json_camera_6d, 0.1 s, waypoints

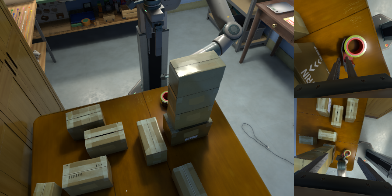R 27 -234 913, 5 64 77, -29 -72 62, 122. L 179 16 1290, 4 64 77, -3 -77 64, 21. Base. Camera 1085, -4 -64 -77
{"right": {"position": [0.027, -0.234, 0.913], "rotation": [-0.955, 0.255, -0.150, -0.291, -0.725, 0.624], "gripper": 0.122}, "left": {"position": [0.179, 0.016, 1.290], "rotation": [-0.999, 0.048, 0.018, -0.025, -0.767, 0.641], "gripper": 0.021}, "base": [0.000, 0.000, 0.000]}

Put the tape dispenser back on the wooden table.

{"right": {"position": [0.027, -0.234, 0.913], "rotation": [-0.959, 0.243, -0.147, -0.281, -0.729, 0.624], "gripper": 0.122}, "left": {"position": [0.176, -0.035, 1.228], "rotation": [-0.999, 0.046, 0.017, -0.025, -0.769, 0.639], "gripper": 0.068}, "base": [0.000, 0.000, 0.000]}
